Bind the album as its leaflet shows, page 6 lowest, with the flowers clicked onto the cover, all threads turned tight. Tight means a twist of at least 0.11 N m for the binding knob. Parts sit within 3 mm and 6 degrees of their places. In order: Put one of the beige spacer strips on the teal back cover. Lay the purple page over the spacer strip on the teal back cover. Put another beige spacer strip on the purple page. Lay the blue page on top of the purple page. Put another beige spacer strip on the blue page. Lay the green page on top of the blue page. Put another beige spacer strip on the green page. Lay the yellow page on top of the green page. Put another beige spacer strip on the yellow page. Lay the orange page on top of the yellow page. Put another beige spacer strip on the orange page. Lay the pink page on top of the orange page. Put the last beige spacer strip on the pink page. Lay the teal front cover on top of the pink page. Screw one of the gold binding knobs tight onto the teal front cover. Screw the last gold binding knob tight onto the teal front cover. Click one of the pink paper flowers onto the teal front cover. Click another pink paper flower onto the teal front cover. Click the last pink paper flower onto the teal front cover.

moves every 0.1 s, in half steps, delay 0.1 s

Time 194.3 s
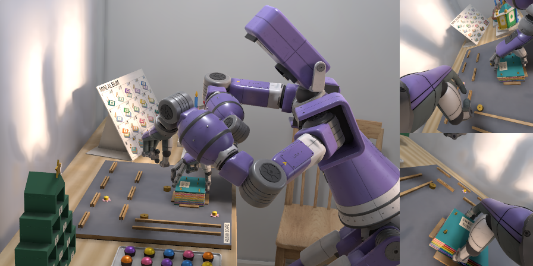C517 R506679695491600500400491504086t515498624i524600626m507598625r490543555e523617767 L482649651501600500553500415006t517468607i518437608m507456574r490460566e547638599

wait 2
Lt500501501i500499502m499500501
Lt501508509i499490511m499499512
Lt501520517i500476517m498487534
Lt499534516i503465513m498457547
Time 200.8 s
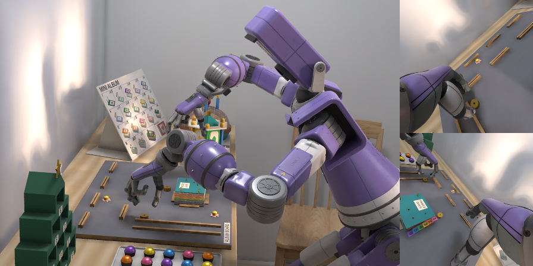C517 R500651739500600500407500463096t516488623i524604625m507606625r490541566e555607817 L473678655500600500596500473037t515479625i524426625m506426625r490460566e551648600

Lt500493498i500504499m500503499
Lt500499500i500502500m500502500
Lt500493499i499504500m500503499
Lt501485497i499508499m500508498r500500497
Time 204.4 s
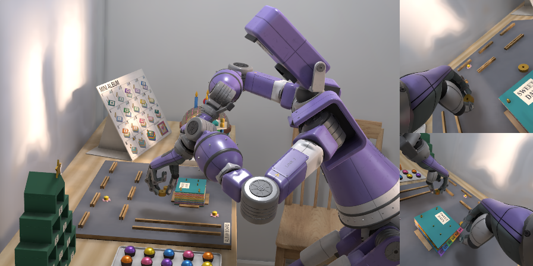C517 R507664717506597477404500471014t515533624i523561625m507562625r490541566e545614810 L486672671500600500598500483016t516468624i524437625m506437625r490460558e547651604

R513524458485504496500 L553470564501490498500m499508497e455502550
R510520470488504497500 L543480555500492500500r500499499e461496543
R505512483 L528504535500494500500e478488519
L514524516e498496501
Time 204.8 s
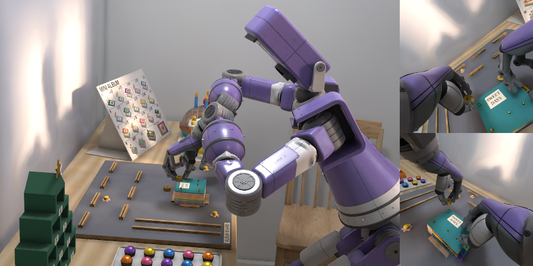C517 R510668708508594468403500475014t515533624i523561625m507562625r490541566e541620806 L497667684500600499599500490015t516468624i524438625m506437626r490458556e538650614

L505522505501500498500t500489496r499499499
Lt499491498i499504499m501506498
L500502500
hold
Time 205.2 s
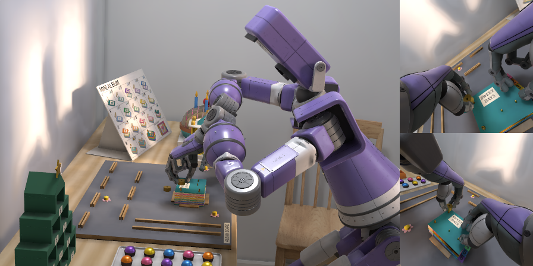C517 R510669708508594468403500475014t515533624i523561625m507562625r490541566e540620805 L498670685500600500600500490016t515468624i524438625m506437626r489457556e537650614

Lt500490497i499503499
R500502500 L500502500
Re502496501 Le507494498
Re502490499 L500502500e512486495
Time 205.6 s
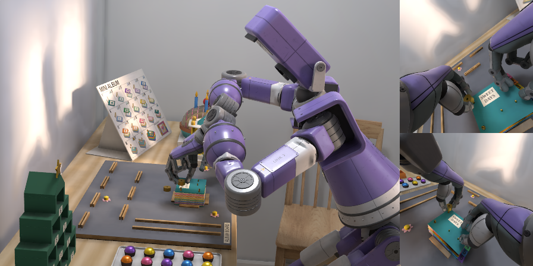C517 R510669708508594468403500475014t515533624i523561625m507562625r490541566e540620805 L498671685501600500600499490016t515468624i524438625m507437626r489457555e537650614

Re504486499 Le514482494
Re504486499 Le516480494
Re505484497 Le516478494
Re505484497 Le516478496
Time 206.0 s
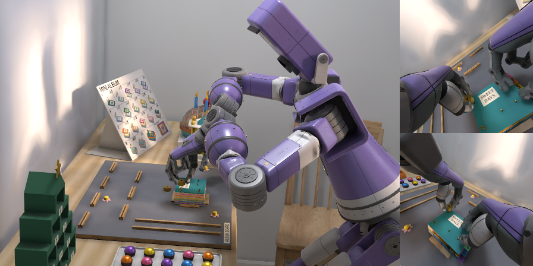C517 R510669708508594468403500475014t515533624i523561625m507562625r490541566e541618805 L498670685500600499600500490016t515468624i524438625m507437626r489457555e540647613

R500500500e504486499 L500500500e514480495
Re504488499 L500498500e509484496
R500498500 Le507490498
R500498500
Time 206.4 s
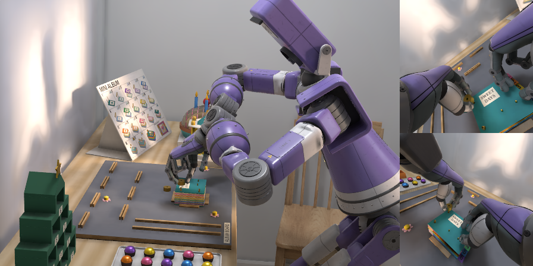C517 R510669708508594468403500475014t515533624i523561625m507562625r490541566e542614804 L498670685500600500600499490016t515468624i524438625m507437626r489457555e543642613

hold
hold
hold
R500512500498500499500 L499504502497500503500m499507497
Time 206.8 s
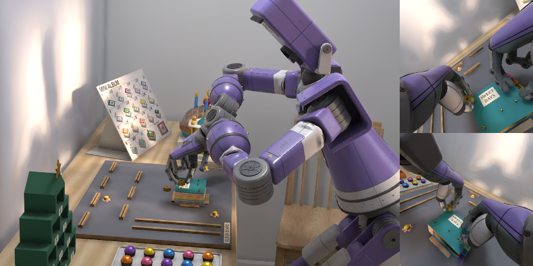C517 R510669708508594468403500475014t515533624i523561625m507562625r490541566e542614804 L498670685501600500600499490016t515468624i524438625m507437626r489457555e543642613

R502526499 L499510504492498506500
R502528501 L501512502
R500522500 L500508500497500503500
R500516500 L500508500
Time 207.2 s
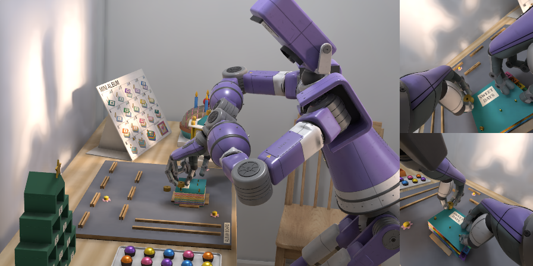C517 R510673708509594467403500475014t515533624i523561625m507562625r490541566e543617804 L498672686498600496600502491015t515468624i524438625m505437625r489457555e543643614

R501512498 L500506500
L500506500500504500500
R500502500 L501506498500514500500
R500502500 L501504498501552498500
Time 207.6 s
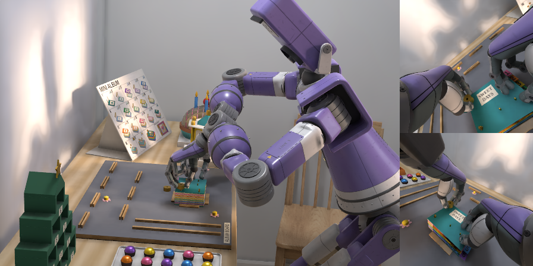C517 R510675708508594467403500475013t515533624i523561625m506561625r490541566e543619804 L498674686497600495599503488015t515468624i524438625m505437625r489457555e543643614

L501502498501590498500
Rm500501501 L501500496500604500500t500490497i499504499m501507497
L501500498502602501500t500488496i499506498m501508496e520452458
Rm500501502 L501500498502598501500t499487496m500509496
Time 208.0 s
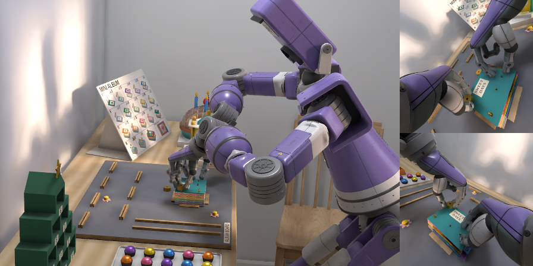C517 R510675707508594467403500475013t515533624i523561625m506561624r490541566e543619804 L498674685495600497573501432015t516468624i524438625m506437625r489457555e550637604

R500502500 L499500498502596501500
Rm500502502 L499500498501596498500
L499500498500602500500
Rm499503501 L499500498500606500500
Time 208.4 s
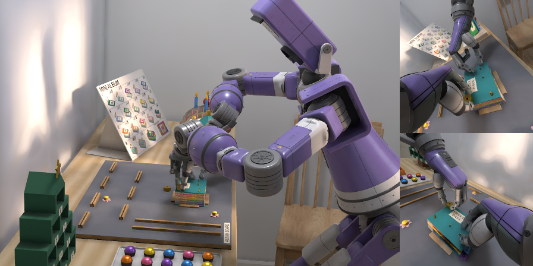C517 R510675708508594467403499475013t515533624i523561625m506560625r490541566e543619804 L498674685495600501509501400015t516468624i524438625m506438625r489457555e548632603

L498498499500610500500
L498500499500612500500e435490578
L498500499500614500500e433476585
Rm500504502 L498500499500612500500
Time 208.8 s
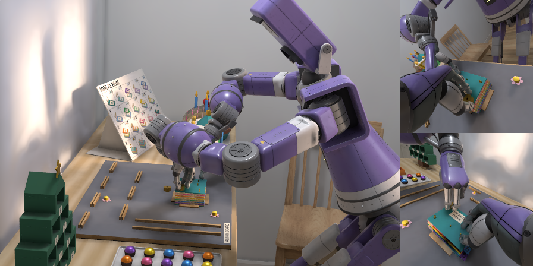C517 R510675707508594467403499474013t515533624i523561625m506560625r490541566e543619804 L498674685498600505434502425015t516468624i524438625m506438625r489457555e535632617

Rm501504502 L498500501500616500500e444456591
L497500503499616502500e451428582
L497498503499614502500e461412576
L498500501498612501500e469410575
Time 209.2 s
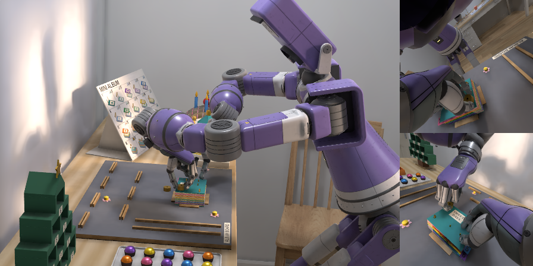C517 R510675707508594467403500475013t515533624i523561625m506561625r490541566e543619804 L497674685502600506400502501015t516468624i524438625m506438625r489457555e524623635

Rm500504502 L498500501498612501500t497487496e484426560
Rm500505502 L498500499499600502500e490448543
L500500500500558500500
L500498500500518500500
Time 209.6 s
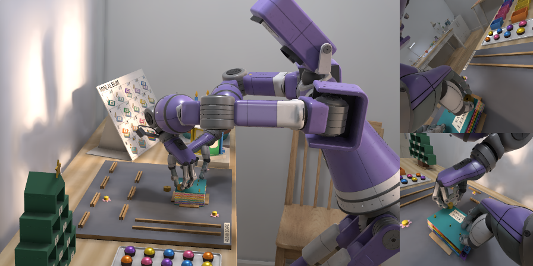C517 R510675708508594467403499475013t515533624i523561625m506561625r490541566e543619804 L497674685505600502427502569015t515468624i524438625m506438625r489457555e519607648

hold
hold
L502502501496496505500t499492498i499503499m500505498
L506504500495488509500t500498500i500501500m500501500
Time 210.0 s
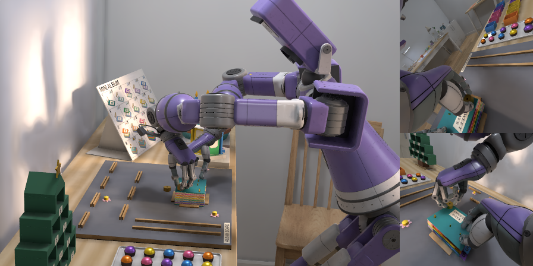C517 R510675708508594467403500475013t515533624i523561625m506561625r490541566e543619804 L497674685504600502429502571015t515468624i524438625m506438625r489457555e519607648

L504502499496452507500t500501500i500499500m500499500
L502502501499414504500t500501500i500498500m500498500e502510478
L500504500500394500500t500501500i500498500m500498500
Rm500504502 L500500500500388500500i500498500m500498500e514512442
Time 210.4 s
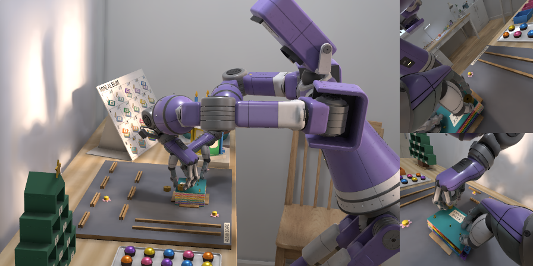C517 R510675708508594467403500475013t515533624i523561625m506561625r490541566e543619804 L498675685499600500406499534019t515471625i524437625m506436625r489457555e520608645

L500500500502384501500t501500499i500499500e520506425
L500500500502384501500
L498500499502384501500i500501500e538496407
L498500499502386501500
